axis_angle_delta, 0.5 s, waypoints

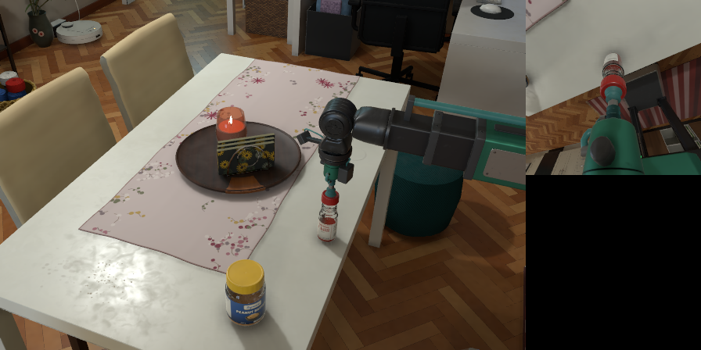R 658 29 877, 0 0 -100, -23 -97 0, 0. Camera 453 943 1607, 30 -75 -59, -93 -37 0

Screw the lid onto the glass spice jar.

position: 0.0 0.0 -2.1; rotation: 0.15 -0.19 -0.97 0.1
